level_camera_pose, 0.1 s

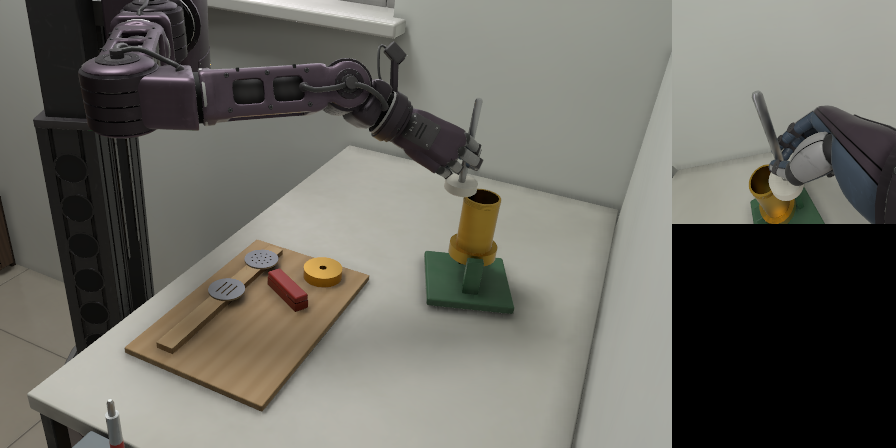R 198 334 795, 60 59 54, 67 0 -74, 5, tips 13 30 104, 19 47 105, 5 48 105, -9 35 48, -18 35 43. Base. Camera 569, 3 49 87, 100 -6 0
R549584449560559554567500426005t500500500i500500500m500500500r500500500l500500500 B500500500

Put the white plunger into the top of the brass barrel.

R557584454554560559574500432000t500506498i500498498m499497498
